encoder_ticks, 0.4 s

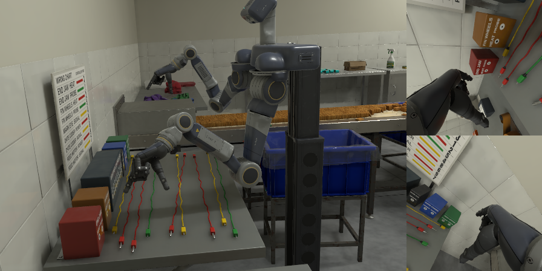R joints 68 64 -33 108 53 -98 2, 474 -411 343, 24 -12 -96, 97 1 24, 72, tips 15 -12 123, 15 106 124, 6 43 74, -10 40 66, -21 39 60. L joints 17 23 -2 105 -23 -77 -36, 505 428 165, 0 71 -71, -100 0 0, 72, tips 15 12 123, 15 -106 124, 6 -43 74, -10 -40 66, -21 -39 60. Torso joints 646. Base. Camera 406 1492 589, -7 -97 -25, -100 8 -5
2821,2776,1669,3275,2652,930,2075,72,15,-12,123,15,106,124,6,43,74,-10,40,66,-21,39,60,2238,2305,2026,3248,1783,1169,1642,72,15,12,123,15,-106,124,6,-43,74,-10,-40,66,-21,-39,60,646,0,0,2048

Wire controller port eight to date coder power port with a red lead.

2599,2619,1744,3289,2335,963,2015,72,15,-12,123,16,106,124,6,43,75,-10,40,66,-21,39,60,2238,2306,2026,3250,1784,1167,1641,72,15,12,123,16,-106,124,6,-43,75,-10,-40,66,-21,-39,60,646,0,0,2048
